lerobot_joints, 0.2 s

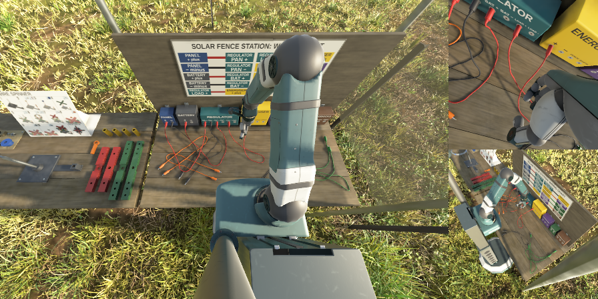R joints -8 36 117 34 25, 424 76 175, -67 17 -72, 68 -25 -69, 20, tips 17 22 106, 17 71 108, 6 44 74. Torso joints 788. Base. Head 0 64. Camera 2 173 899, 44 0 -90, 0 -100 0
{"j1.pos": -7.5, "j2.pos": 36.2, "j3.pos": 116.7, "j4.pos": 34.5, "j5.pos": 25.2, "grip.pos": 21, "thumb_x.pos": 16.6, "thumb_y.pos": 22.3, "thumb_z.pos": 106.3, "index_x.pos": 17.3, "index_y.pos": 70.8, "index_z.pos": 107.8, "middle_x.pos": 6.5, "middle_y.pos": 43.9, "middle_z.pos": 74.0, "t1.pos": 788.5, "forward.pos": 0.0, "left.pos": 0.0, "turn_left.pos": 0.0, "pan.pos": 0.1, "tilt.pos": 63.9}

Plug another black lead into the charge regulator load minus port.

{"j1.pos": -7.6, "j2.pos": 37.2, "j3.pos": 118.2, "j4.pos": 37.5, "j5.pos": 1.0, "grip.pos": 21, "thumb_x.pos": 16.6, "thumb_y.pos": 22.4, "thumb_z.pos": 106.4, "index_x.pos": 16.3, "index_y.pos": 70.8, "index_z.pos": 107.8, "middle_x.pos": 6.5, "middle_y.pos": 43.9, "middle_z.pos": 74.2, "t1.pos": 788.5, "forward.pos": 0.0, "left.pos": 0.0, "turn_left.pos": 0.0, "pan.pos": 0.1, "tilt.pos": 63.9}
